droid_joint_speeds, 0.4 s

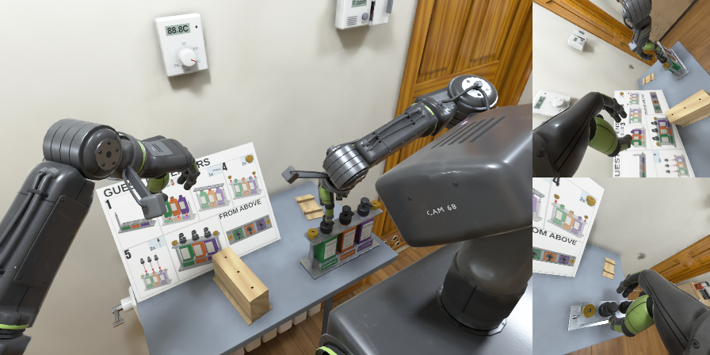R joints 120 28 -103 125 82 -100 122, 404 -109 1097, -1 -4 -100, 86 -51 2, 44, tips 15 17 124, 24 76 125, 6 76 125, -10 40 66, -21 39 59. L joints 118 67 -78 109 113 -70 -29, 442 224 1268, 43 0 -90, -30 94 -14, 31, tips 15 -24 124, 24 -70 125, 6 -70 125, -10 -40 66, -21 -39 60. Torso joints 452. Base. Camera -63 295 1625, 73 -37 -58, -48 -87 -4

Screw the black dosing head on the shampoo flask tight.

[0.13, 0.45, 0.02, 0.27, -0.38, 0.57, -1.45, 0.54, 0.000, 0.000, 0.000, 0.000, 0.000, 0.000, 0.000, 0.000, 0.000, 0.000, 0.000, 0.000, 0.000, 0.000, 0.000, 0.00, 0.00, 0.00, -0.01, 0.00, 0.00, 0.00, 0.67, 0.000, 0.000, 0.000, 0.000, 0.000, 0.000, 0.000, 0.000, 0.000, 0.000, 0.000, 0.000, 0.000, 0.000, 0.000, -0.002, 0.000, 0.000, 0.000]
